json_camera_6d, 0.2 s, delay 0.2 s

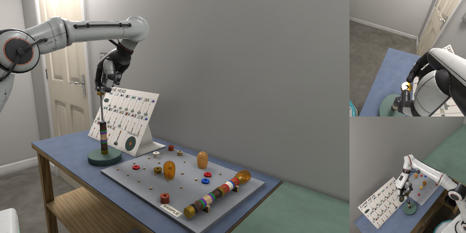R -297 -92 983, -24 97 3, -58 -17 80, 11, tips 24 42 155, 25 86 157, 9 64 89, -15 61 79, -31 59 73. Base. Camera 429, 0 -97 -24
{"arm": {"position": [-0.297, -0.092, 0.983], "rotation": [-0.781, -0.176, -0.600, -0.576, -0.171, 0.800], "gripper": 0.011, "thumb": [0.024, 0.042, 0.155], "index": [0.025, 0.086, 0.157], "middle": [0.009, 0.064, 0.089], "ring": [-0.015, 0.061, 0.079], "little": [-0.031, 0.059, 0.073]}, "base": [0.000, 0.000, 0.000]}

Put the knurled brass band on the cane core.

{"arm": {"position": [-0.297, -0.018, 1.001], "rotation": [-0.781, -0.175, -0.599, -0.575, -0.170, 0.800], "gripper": 0.000, "thumb": [0.025, 0.050, 0.152], "index": [0.026, 0.080, 0.154], "middle": [0.009, 0.064, 0.089], "ring": [-0.015, 0.061, 0.079], "little": [-0.030, 0.059, 0.073]}, "base": [0.000, 0.000, 0.000]}
